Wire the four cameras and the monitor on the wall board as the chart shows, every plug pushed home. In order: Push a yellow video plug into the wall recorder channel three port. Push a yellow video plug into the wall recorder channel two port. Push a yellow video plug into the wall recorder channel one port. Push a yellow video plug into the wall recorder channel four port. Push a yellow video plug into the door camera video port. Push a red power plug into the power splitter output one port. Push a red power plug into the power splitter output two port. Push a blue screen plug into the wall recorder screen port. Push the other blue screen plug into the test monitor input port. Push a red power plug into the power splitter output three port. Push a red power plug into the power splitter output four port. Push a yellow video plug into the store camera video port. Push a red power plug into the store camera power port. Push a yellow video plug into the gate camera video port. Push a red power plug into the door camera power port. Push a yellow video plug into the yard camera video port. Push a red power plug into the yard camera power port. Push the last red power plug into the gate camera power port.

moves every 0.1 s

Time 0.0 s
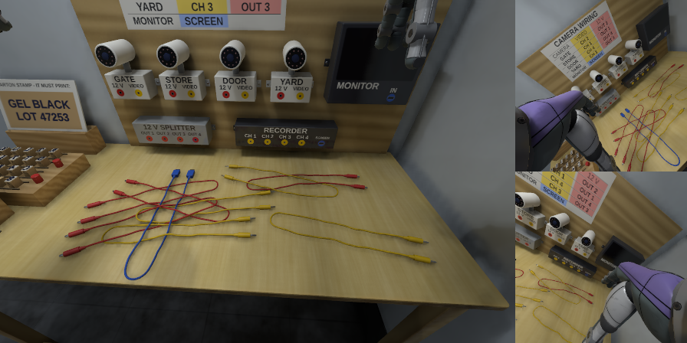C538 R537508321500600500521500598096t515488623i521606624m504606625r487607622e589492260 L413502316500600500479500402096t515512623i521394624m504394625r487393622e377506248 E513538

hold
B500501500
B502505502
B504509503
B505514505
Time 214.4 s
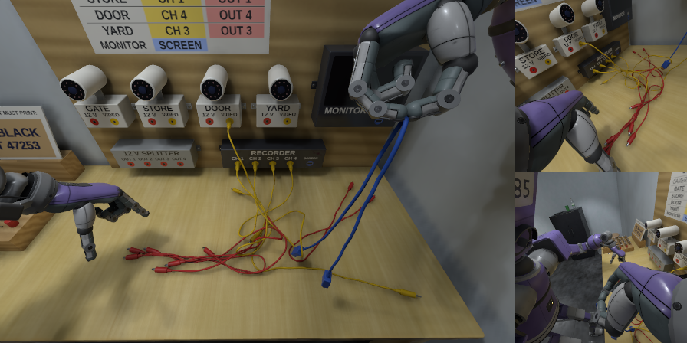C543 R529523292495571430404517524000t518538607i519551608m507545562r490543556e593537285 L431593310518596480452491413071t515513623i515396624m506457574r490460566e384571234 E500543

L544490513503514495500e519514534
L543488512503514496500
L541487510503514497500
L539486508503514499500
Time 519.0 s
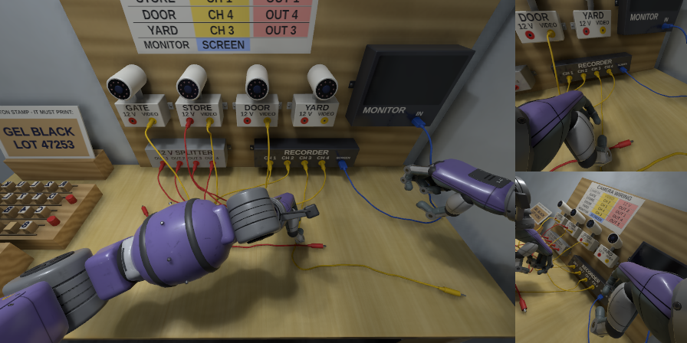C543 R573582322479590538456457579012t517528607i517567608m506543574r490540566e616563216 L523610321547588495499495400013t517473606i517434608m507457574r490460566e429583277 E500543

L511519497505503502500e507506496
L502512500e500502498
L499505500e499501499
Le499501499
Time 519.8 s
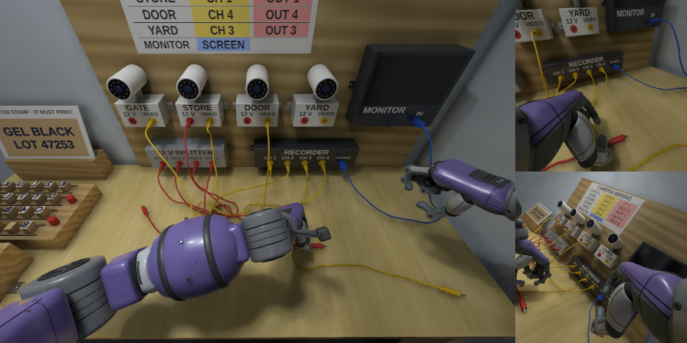C543 R573582322479590538456457579012t517528607i517567608m506543574r490540566e616563216 L526616321545589498497499400013t517473606i517434608m507457574r490460566e431585276 E500543

L505510499501499500500
L509519499
L510522499
L510521499500499499500
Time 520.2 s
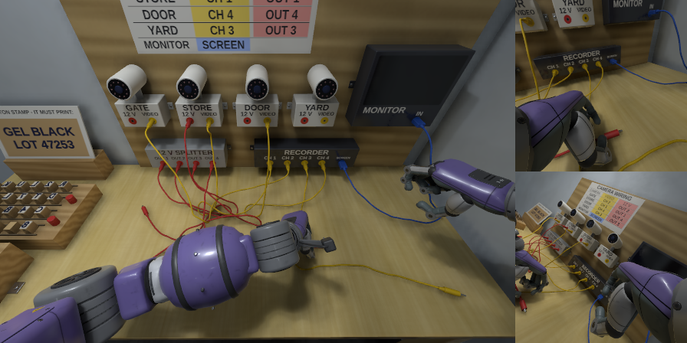C543 R573582322479590538456457579012t517528607i517567608m506543574r490540566e616563216 L530624320545589499497500400013t517473606i517434608m507457574r490460566e435587273 E500543

L508517499e507504497
L506513499
L503507500
L501503500
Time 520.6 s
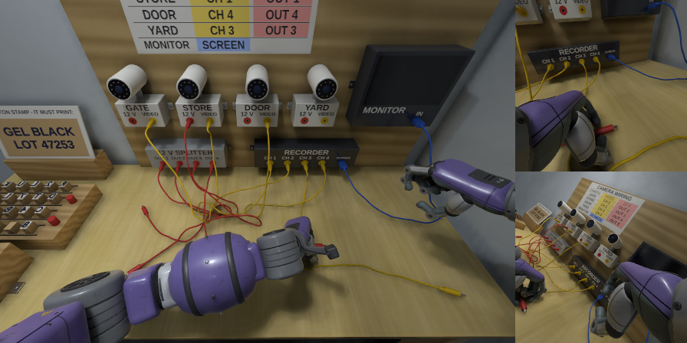C543 R573582322479590538456457579012t517528607i517567608m506543574r490540566e616563216 L532628320546589499498500400013t517473606i517434608m507457574r490460566e437589272 E500543

Lt500500501i500499500
hold
Lt500498501i500503500
Lt500495500i500505500
hold
Li500505500
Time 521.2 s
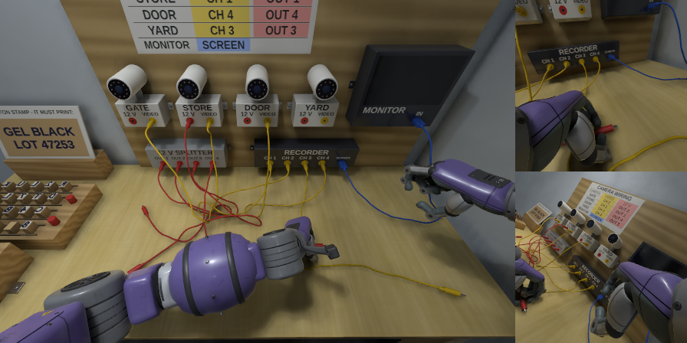C543 R573582322479590538456456579012t517528607i517567608m506543574r490540566e616563216 L533628320546589499498500400007t517469606i518438608m507457574r490460566e437589272 E500543

Li501505500
Li501505500
Lt500498500i501505500
Lt500497500i500505500
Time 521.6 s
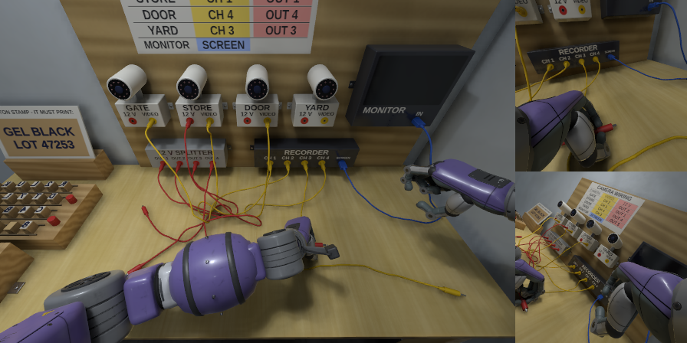C543 R573582322479590538456456579012t517528607i517567608m506543574r490540566e616563216 L533628320546589499498500400003t518467606i519443608m507457574r490460566e437589272 E500543

Lt500499500i500502499
Lt501494498i501506497m500500498r500500498
Lt501489495i502510494m500500497r500500497
Lt501488495i502511494m500500497
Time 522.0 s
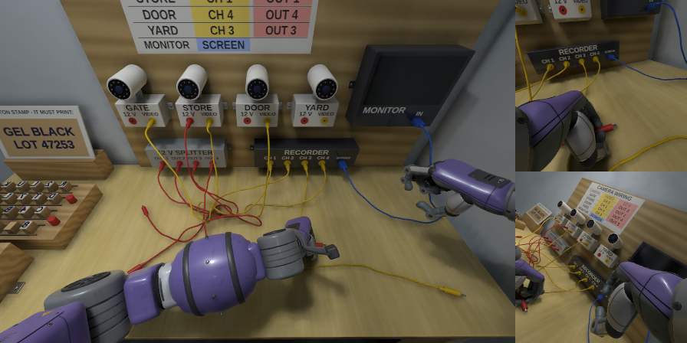C543 R573582322479590538456456579012t517528607i517567608m506543574r490540566e616563216 L533628320546589499498500400000t518466606i519445607m507456573r490460564e437589272 E500543

Lm500500497r500500497
Lm500500497r500500497
Lm500500497
Lm500500497r500499497
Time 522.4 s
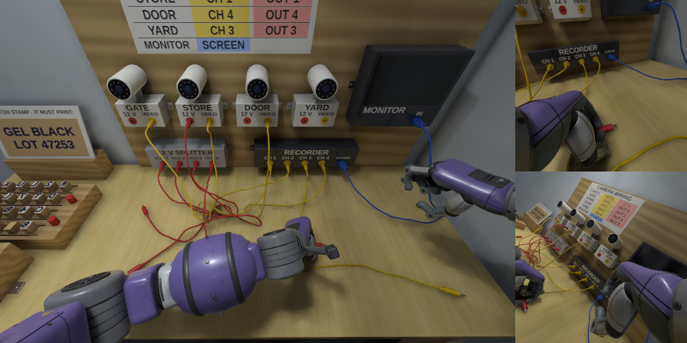C543 R573582322479590538456456579012t517528607i517567608m506543574r490540566e616563216 L533628320546589499498500400000t518465606i519445608m507456568r490459560e437589272 E500543

hold
Lm500500497r500499497
L500500500
L500492500m500500497r500499498
L500483500
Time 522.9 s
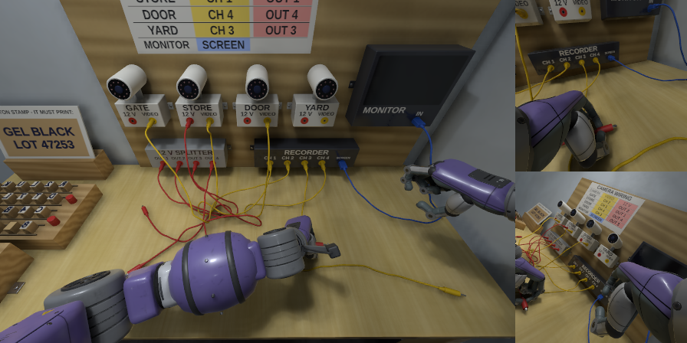C543 R573582322479590538456457579012t517528607i517567608m506543574r490540566e616563216 L533626320546589499498500400000t517465606i519445608m507456564r490458557e437589273 E500543

L500477500t501492496i502508496m500499498r500499498
L499477500t501495498i501505498r500499499
L500485501
hold
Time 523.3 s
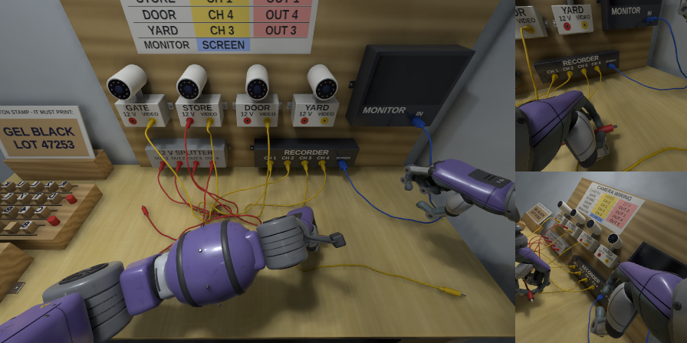C543 R573582322479590538456456579012t517528607i517567608m506543574r490540566e616563216 L532619320546589499498500400001t517465606i519444608m507455563r490457556e437587275 E500543

Li501506497
hold
L499498500
L498489500499499500500
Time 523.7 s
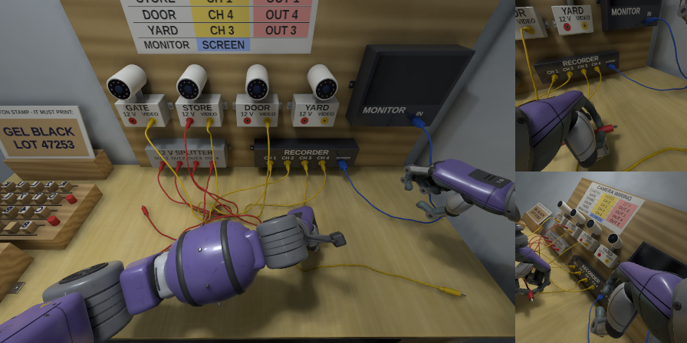C543 R573582322479590538456457579012t517528607i517567608m506543574r490540566e616563216 L532618320546589499498500400001t518466606i519444609m507455563r490457556e437587275 E500543

L496479501496496499500e499493508
L491476503489490496500e499492508
L484477505483484493500
L481478506480482492500
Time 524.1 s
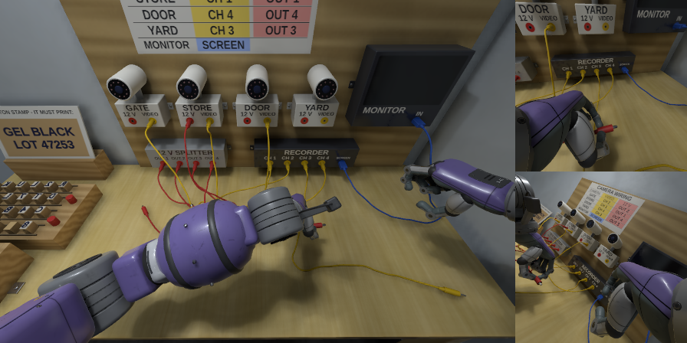C543 R573582322479590538456456579012t517528607i517567608m506543574r490540566e616563216 L527607321554584492515481403001t518466606i519444609m507455563r490457556e437584277 E500543

L480478506479481492500
L481478505479481492500t501494497i501507496
L480478505478480492500
L480478507479480492500t501493497
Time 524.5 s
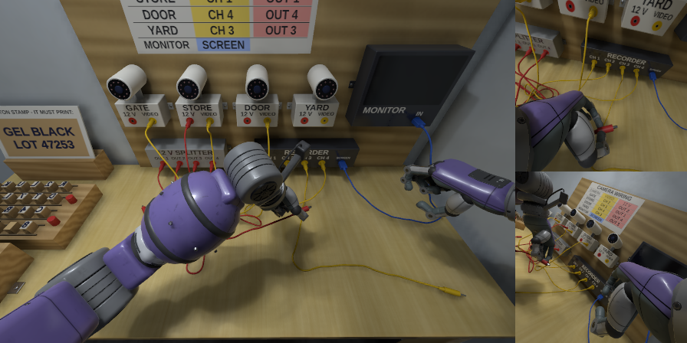C543 R573582322479590538456456579012t517528607i517567608m506543574r490540566e616563216 L520598323566574485534453419001t518466606i520444608m507455563r490457556e437584278 E500543

L479477509480479492500t501492496i501508495e498493506
L478478513483478492500t501491495i501509494e491486511
L476478519485476493500t501494497i500506496e489485511
L475478525487474493500t501495498e488482512
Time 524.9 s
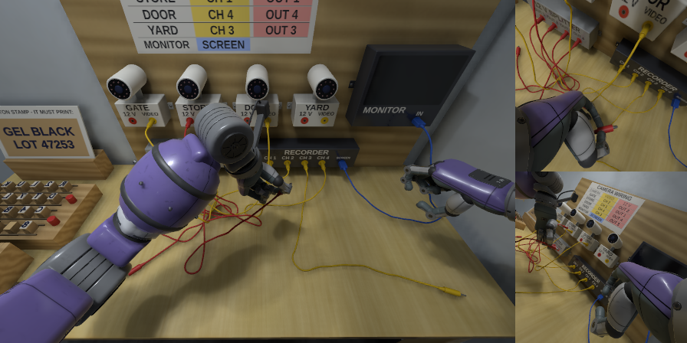C543 R573582322479590538456456579012t517528607i517567608m506543574r490540566e616563216 L511588329579561491550429449001t518465606i520444608m507455563r490457556e434579281 E500543

L474477529490473494500e491483511
L474478534493472496500t501493497i501507496e497486510
L475479537495471496500t501492496i501508495
L476480539497471497500t501491496i501509495
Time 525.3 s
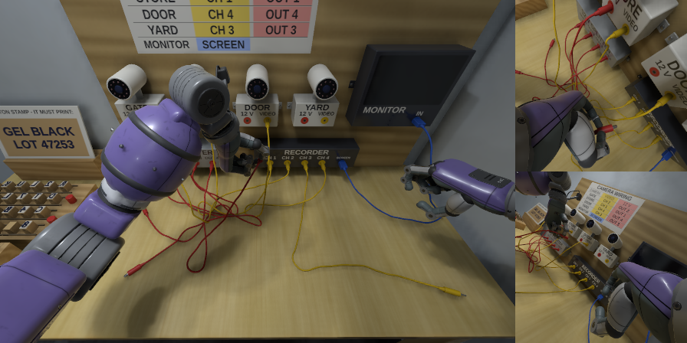C543 R573581322479590538456457579012t517528607i517567608m506543574r490540566e616563216 L498577347581554523558420486001t518466606i519445608m507455563r490457556e432573286 E500543

L477481540497472498500t501490495i502510494
L481487541498477498500t502489494
L488496538499485499500i502511493
L494502533500492500500e503482510
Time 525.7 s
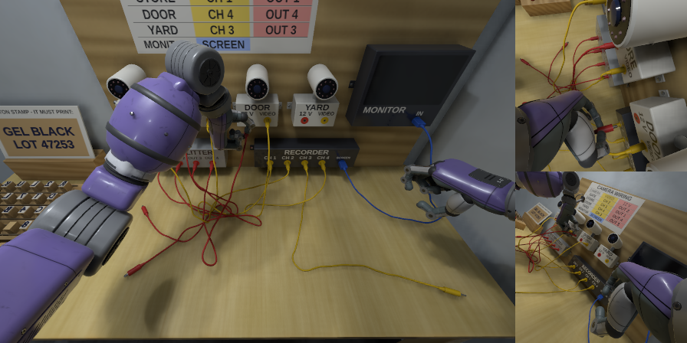C543 R573581322479590538456457579012t517528607i517567608m506543574r490540566e616563216 L491573364572554544557418506001t518466606i522445608m507455563r490457556e436566291 E500543

L498504524e498483508
L499503513e498490504
L500502505e500496501
L501501502500500500500t503492496i496507496
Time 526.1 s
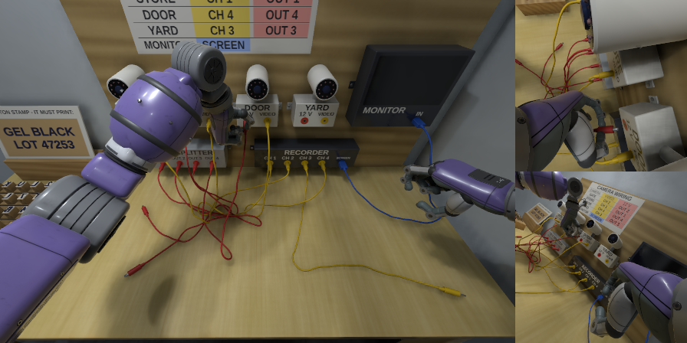C543 R573582322479590538456456579012t517528607i517567608m506543574r490540566e616563216 L490574370571554545558418506000t516465606i525446607m507455563r490457556e436561293 E500543

Lt503495498i495505498
hold
Li499505497
hold
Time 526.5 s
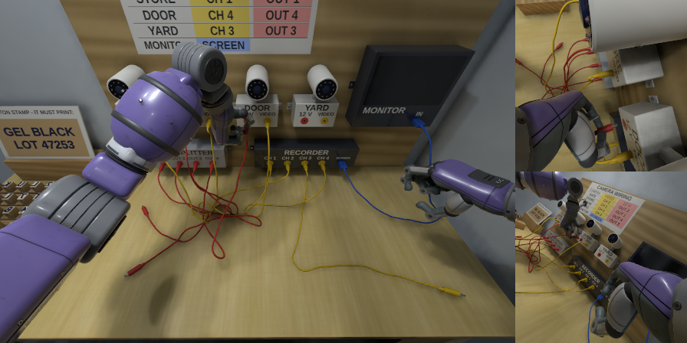C543 R573582322479590538456457579012t517528607i517567608m506543574r490540566e616563216 L490574370571554545558418506001t518466607i519445608m507455563r490457556e436561293 E500543

hold
hold
hold
hold
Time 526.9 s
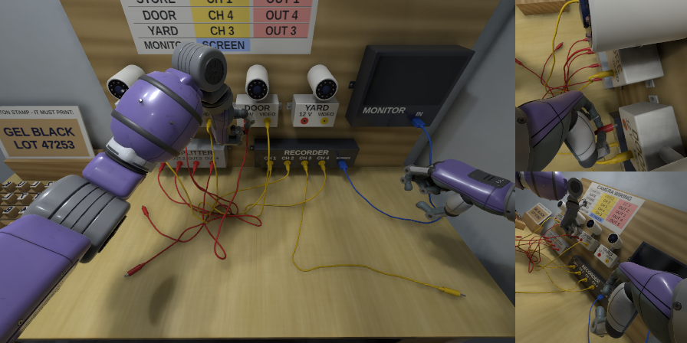C543 R573582322479590538456457579012t517528607i517567608m506543574r490540566e616563216 L490574370571554545558418506001t518466606i519445608m507455563r490457556e436561293 E500543

hold
L501501504499503500500t501494497
L502501507497505499500t502493496i501506496
L501501508
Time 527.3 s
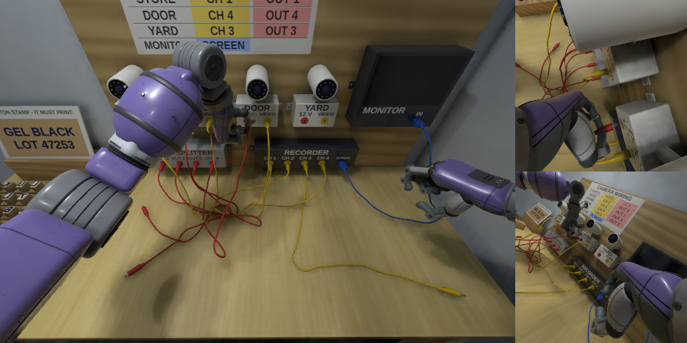C543 R573582322479590538456457579012t517528607i517567608m506543574r490540566e616563216 L491575372574554540557418506001t519466606i520445608m507455563r490457556e437559294 E500543

L500500508499502500500t501493497i500507496
L499499507
L499498505500500500500
hold
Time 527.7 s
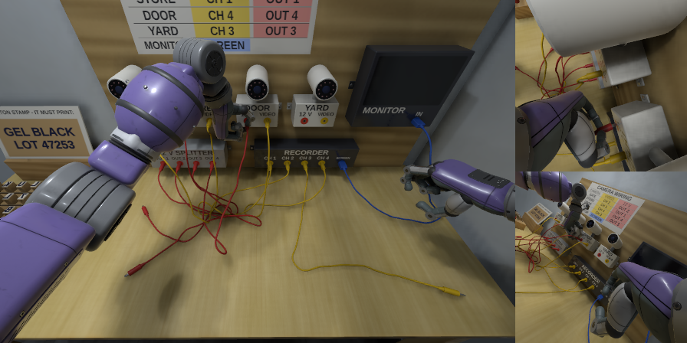C543 R573582322479590538456456579012t517528607i517567608m506543574r490540566e616563216 L491574374574555539557418506000t518465606i519445608m507455563r490457556e439557295 E500543

L499499503t502492497i502508496
Lt502490496i502509495
Lt502489495i502511494
Lt502487493i502513492
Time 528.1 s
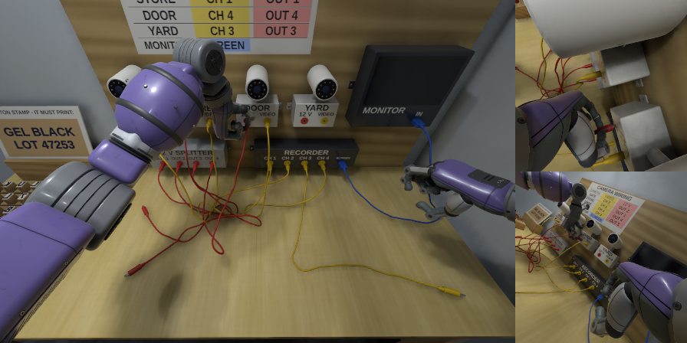C543 R573582322479590538456456579012t517528607i517567608m506543574r490540566e616563216 L490574374574555539557418506000t518465606i520444608m507455563r490457556e439557295 E500543

Lt503484491i503516489
L500499503t503482489i502518487
L499499505t504481489
L499499506t503481489i504518488
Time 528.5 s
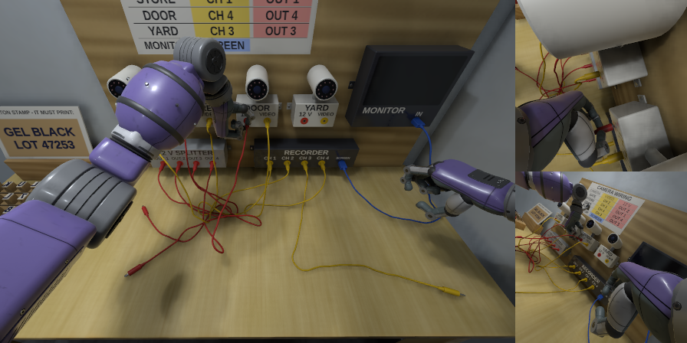C543 R573582322479590538456456579012t517528607i517567608m506543574r490540566e616563216 L491574375574555539557418506000t518465606i519444608m507455563r490457556e439556296 E500543

L499499507
L499499508i504518487
L499498508
L499498506
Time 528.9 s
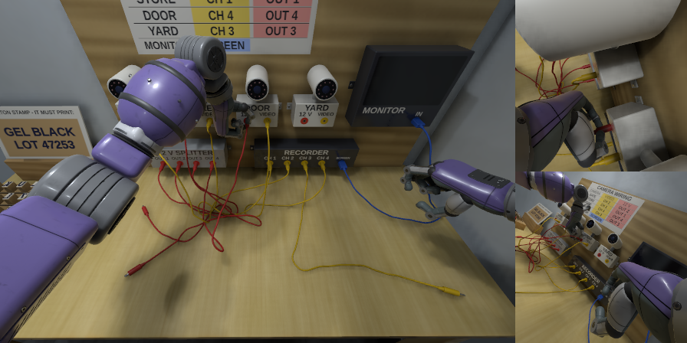C543 R573582322479590538456456579012t517528607i517567608m506543574r490540566e616563216 L491574377574555539557418506000t516464606i518444609m507455563r490457556e440554297 E500543

L499498506
hold
hold
R499507490501503500500 L499499502t504486493i503515491
R498514478502506501500 L499500500t501495498i501506497
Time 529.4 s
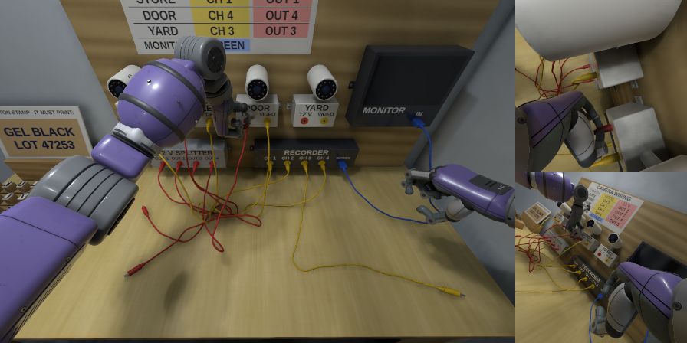C543 R573583320480590539458456579012t517528607i517567608m506543574r490540566e615565214 L490574376574555539557418506000t516464606i518444609m507455563r490457556e440555296 E500543

R498522463503509501500 L499500499500500500500t500501500i500499500
R497528453505512501500 L499499499t500501500
R497530447505514502500 L495495496t500502500i500498500
R496531445505514502500 L489491490t500502500i500498500
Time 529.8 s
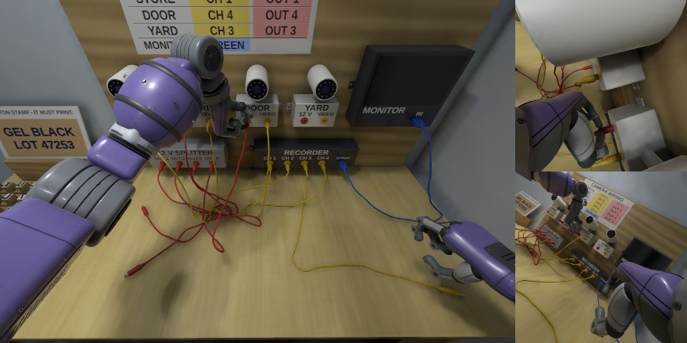C543 R572595298486586549475449582012t517528607i517567608m506543574r490540566e596576186 L489572375574555539557418506003t516466606i518442609m507455563r490457556e439555296 E500543

R496531447505513501500 L486486483t500506500i499493499m500500502r500501502
R496528451505512501500 L486482477t501507500i499491499m500501506r500501505
R497522462503510501500 L489478469500502500500t501505500i499493499r500503506
R499516474502507501500 L492479462500506500500t501502500m500500506r500502506e477505493
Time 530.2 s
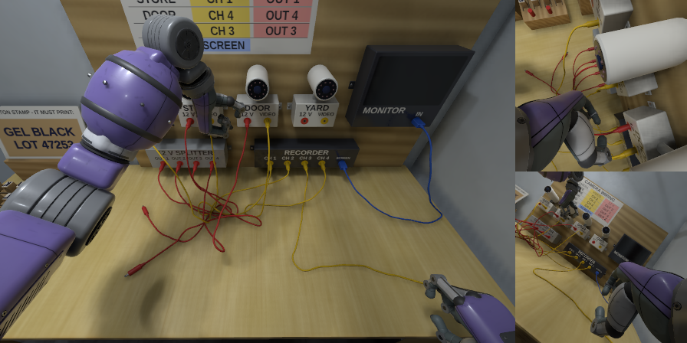C543 R572605281493582556489443582012t517528607i517567608m506543574r490540566e577566162 L484565365574554539557418505013t517473606i517434608m507456568r490459560e432558294 E500543

R500509487501504501500 L500492460501515501500m499500506r500501505e471502491
L508506462503524502500r500500504e469500490
R500500500 L513515464503529501500e475502489
L515518468503529501500i500501500m500500501e480502490
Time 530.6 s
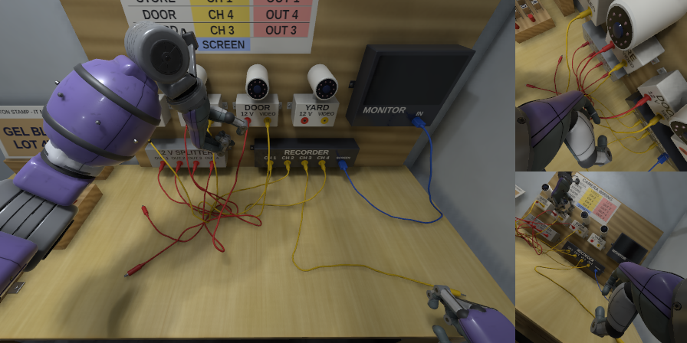C543 R572607278495582557492443581012t517528607i517567608m506543574r490540566e577562160 L488567346582555513557420480013t517473606i517433608m506456573r490460566e420559289 E500543

L517519469504529501500e486504492
L519520469505529502500e494509493
L523520469507528502500e500511495
L526520470508527502500
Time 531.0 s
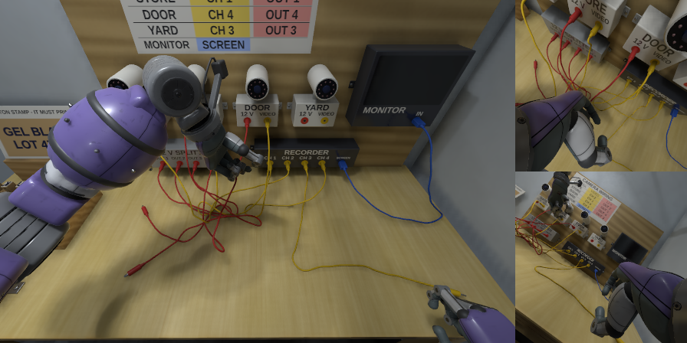C543 R572607278494582557492443582012t517528607i517567608m506543574r490540566e577562159 L495574333581557487547424455013t517473606i517433608m506457574r490460566e416562286 E500543

L531521470510527503500
L535521471513525503500
L540521472515523503500
L543521472517522503500
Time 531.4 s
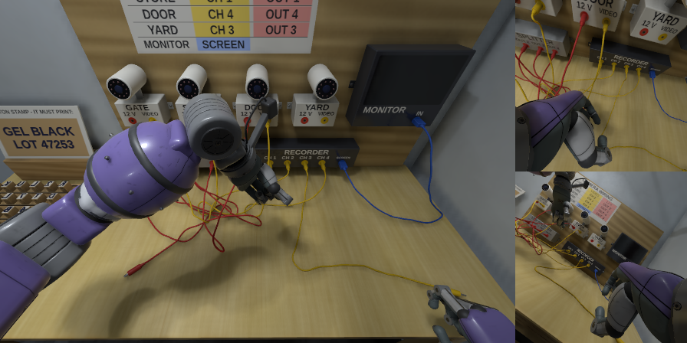C543 R572607278494582557492443582012t517528607i517567608m506543574r490540566e577562159 L512585318567567468525440424013t517473606i517434608m506457574r490460566e422567286 E500543

L547521472519522502500
L548521473520521502500
L549521473520520502500e529508502
L548521474519519502500e529507502
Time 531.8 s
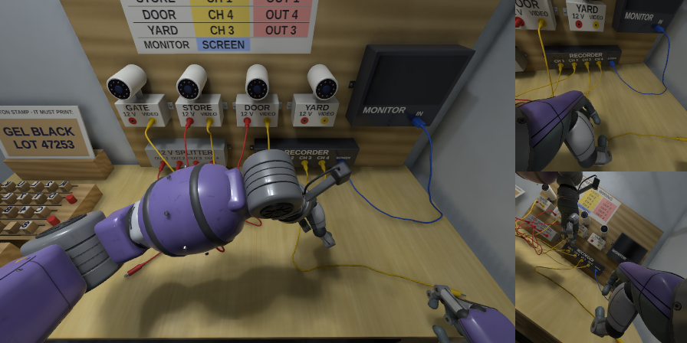C543 R572607278494582557492443582012t517528607i517567608m506543574r490540566e577562159 L533595307554579471499466406013t517473606i517434608m506457574r490460566e434572287 E500543

L547521474520519501500e531507500
L547521474520520501500e533508499
L546521474519519502500e534506498
L541522477517517502500
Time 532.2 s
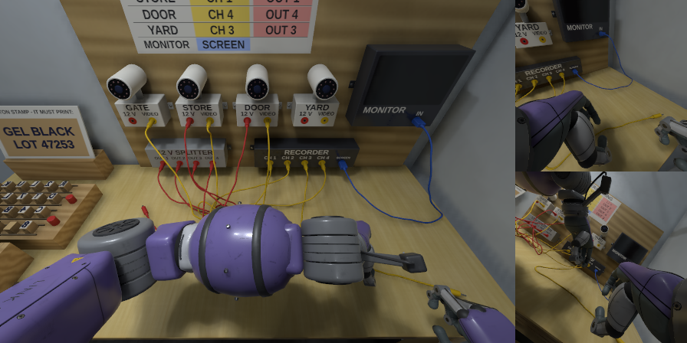C543 R572607278495582557492443582012t517528607i517567608m506543574r490540566e577562159 L553604296544588481471494405013t517473606i517434608m506457574r490460566e448575287 E500543

L526521486511510501500e519511491
L509520495504504500500e506514490
L501513499e499508494
hold
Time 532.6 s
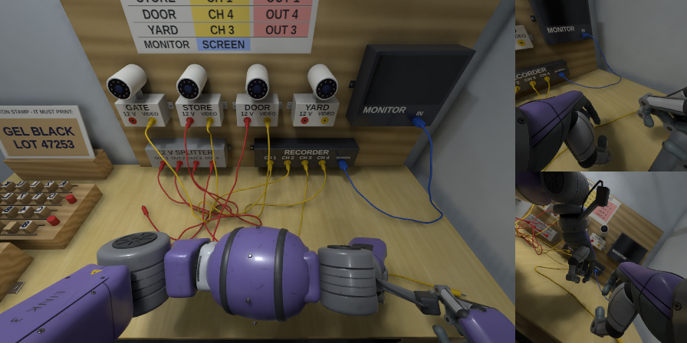C543 R572607278494582557492443582012t517528607i517567608m506543574r490540566e577562159 L558611293542589484464500407013t517473606i517434608m506457574r490460566e453579283 E500543

hold
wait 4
L500500501
hold
hold
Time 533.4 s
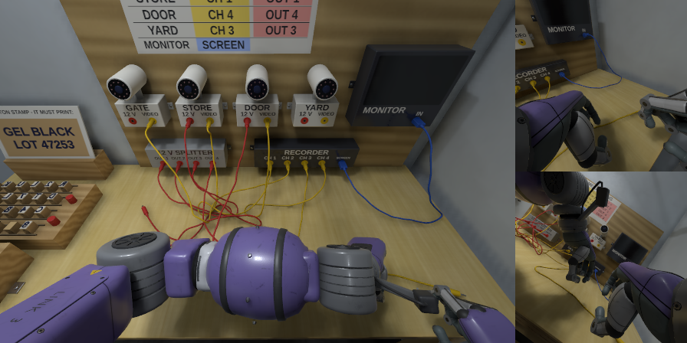C543 R572607278494582557492443582012t517528607i517567608m506543574r490540566e577562159 L558611294542589484465500406013t517473606i517434608m506457574r490460566e453579283 E500543

hold
B500499500
B500494500
L500500500 B501488500
B501481500
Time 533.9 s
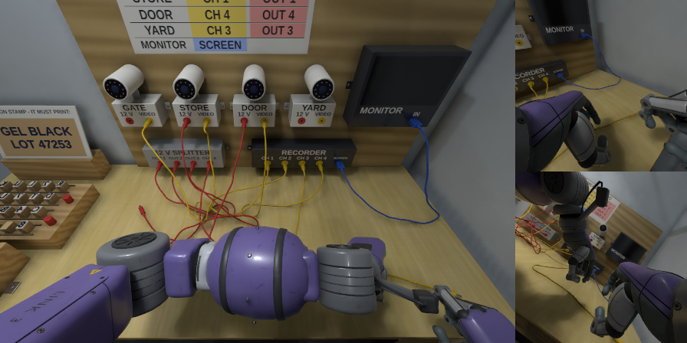C543 R572607278495582557492443582012t517528607i517567608m506543574r490540566e576562159 L558611294543589484465500406013t517473606i517434608m506457574r490460566e452579283 E500543

B501475500
B502470499
B502468499
B502467500
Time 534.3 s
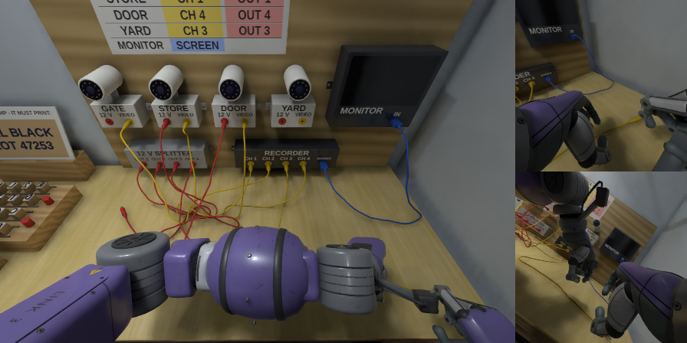C543 R572607278494582557492443582012t517528607i517567608m506543574r490540566e575562159 L557611294542589484465500406013t517473606i517434608m506457574r490460566e451579283 E500543

B502467500
B502467500
B502469500
B502473500
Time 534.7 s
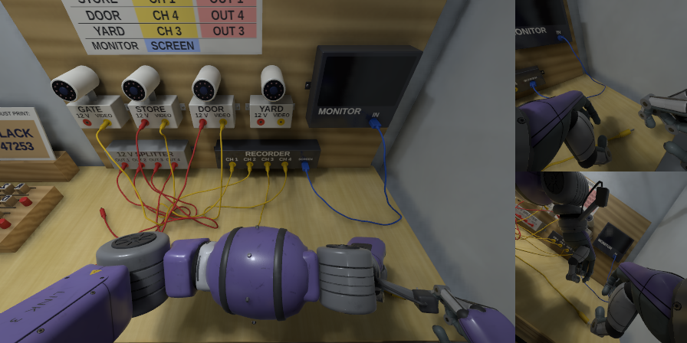C543 R572607278494582557492443582012t517528607i517567608m506543574r490540566e575562159 L557611294542589484465500406013t517473606i517434608m506457574r490460566e451579283 E500543

B501478499
B501484499
B501490500
hold
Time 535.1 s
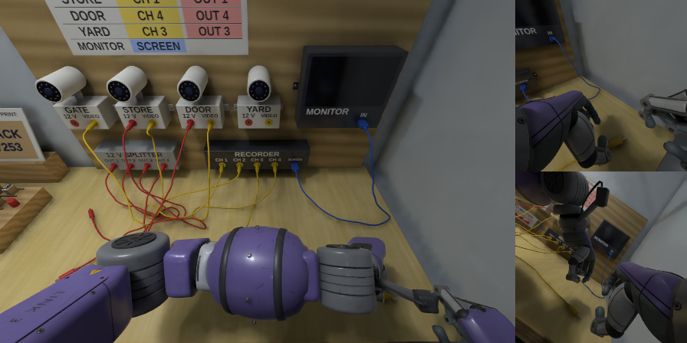C543 R572607278494582557492443582012t517528607i517567608m506543574r490540566e577562159 L557611294542589484465500406013t517473606i517434608m506457574r490460566e452579283 E500543

hold
hold
hold
hold
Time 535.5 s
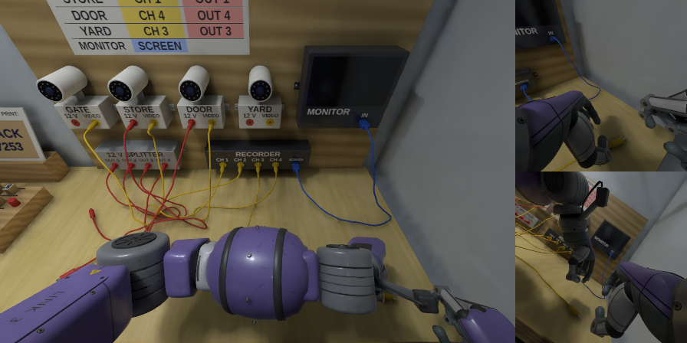C543 R572607278494582557492443582012t517528607i517567608m506543574r490540566e577562160 L558611294542589484465500406013t517473606i517434608m506457574r490460566e453579283 E500543

L503509499500499500500
L505519498500498500500
L506527497500498500500
L507529496500497500500
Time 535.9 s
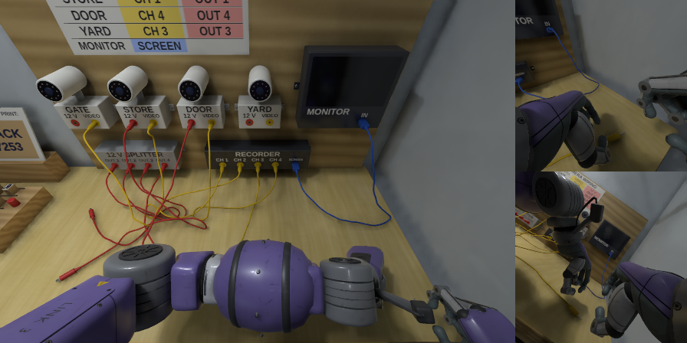C543 R572607278494582557492443582012t517528607i517567608m506543574r490540566e577562159 L560620293543589485467500406013t517473606i517434608m506457574r490460566e455582280 E500543

L507524496e507509491
L507518497e506505494
L506513498e505503496
L504511499
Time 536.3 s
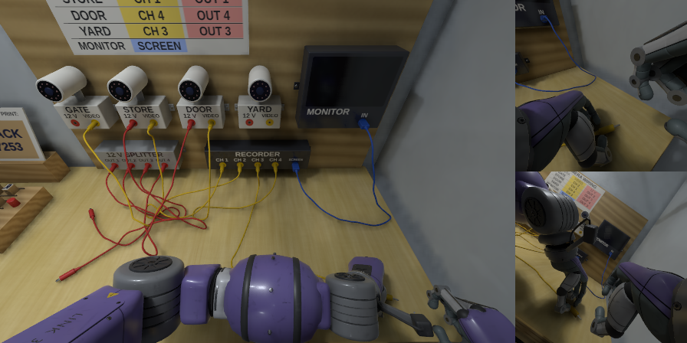C543 R572607278494582557492443582012t517528607i517567608m506543574r490540566e577562159 L563628292543589485468500405013t517473606i517434608m506457574r490460566e458585277 E500543

L502507499
hold
hold
Lt500495500i500505500
hold
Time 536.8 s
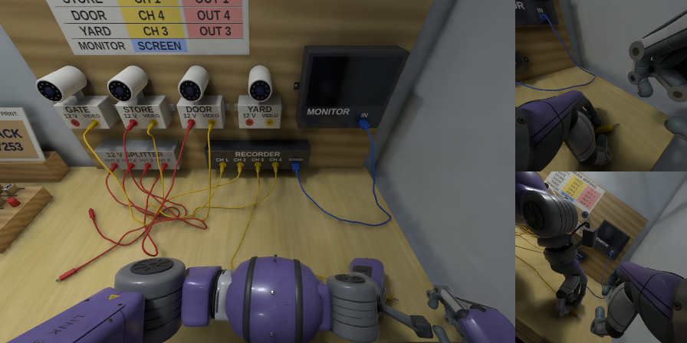C543 R572607278494582557492443582012t517528607i517567608m506543574r490540566e577562160 L563628292543589485468500405010t517471606i518436608m506457574r490460566e458586277 E500543

hold
Li501505500
Li501505500
Lt500498500
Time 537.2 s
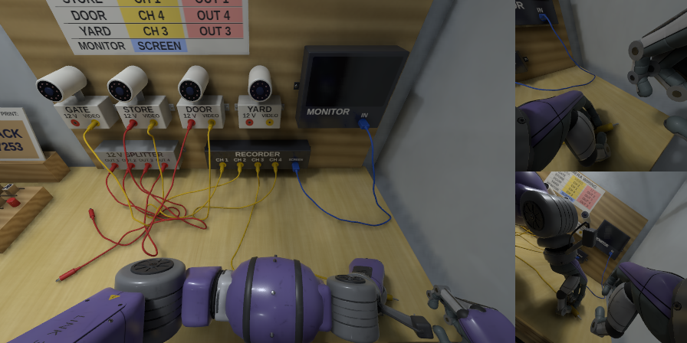C543 R572607278494582557492443582012t517528607i517567608m506543574r490540566e577562160 L563628292543589485468500405004t518468606i519441608m506457574r490460566e458586277 E500543

Lt500497500i500505500
Lt500497500i500505500
Lt500500499i500501500
Lt500496497i501504497m500500498r500500498
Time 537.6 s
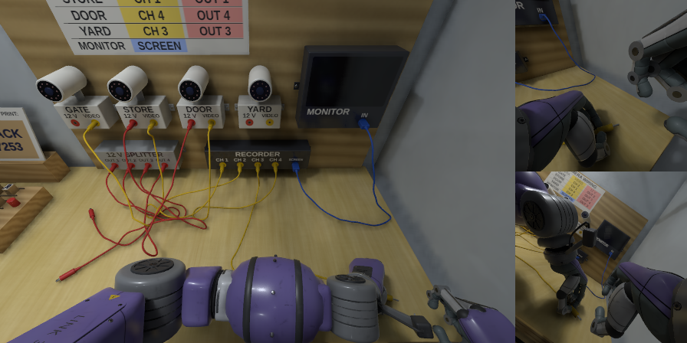C543 R572607278494582557492443582012t517528607i517567608m506543574r490540566e577562160 L563628292543589485468500405002t518467606i519443608m506457574r490460566e458586277 E500543

Lt501491496i502507495m500500497r500500497
Lt501490496i502509495m500500497
Lt501490496m500500497r500500497
Li501510495m500500497r500500497
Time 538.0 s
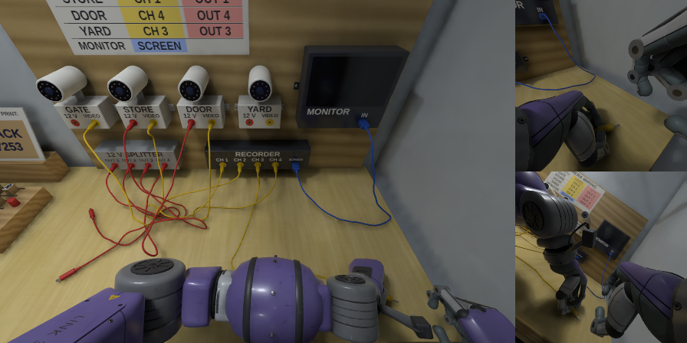C543 R572607278494582557492443582012t517528607i517567608m506543574r490540566e577562160 L563628291543589485468500405000t518465605i520444607m506456570r490460562e458586277 E500543

Lm500500497
Lm500500497r500499497
hold
Lm500500497r500499497
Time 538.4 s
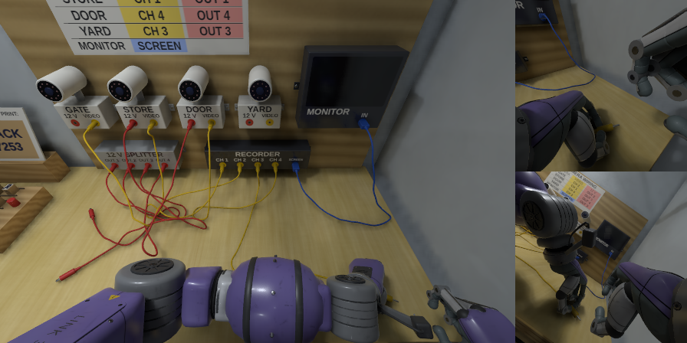C543 R572607278494582557492443582012t517528607i517567608m506543574r490540566e577562160 L563628292543589485468500405000t518465605i519444607m506456566r490459559e458586277 E500543

L500496500
L500487500
L500479501t501492496i501508495m500499498r500499498
L500476500t501495498i500505497
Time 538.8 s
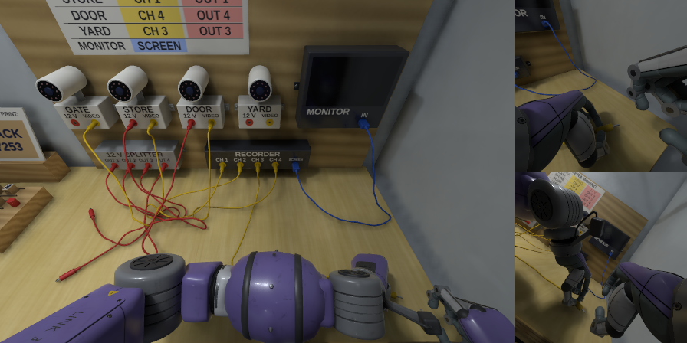C543 R572607278494582557492443582012t517528607i517567608m506543574r490540566e577562159 L563622292543589485469500405000t518465606i519444607m506456564r490458556e458585278 E500543

L500481500t501496499i500504498r500499499
Lm500499499e501495505
L501498500r500499500
hold
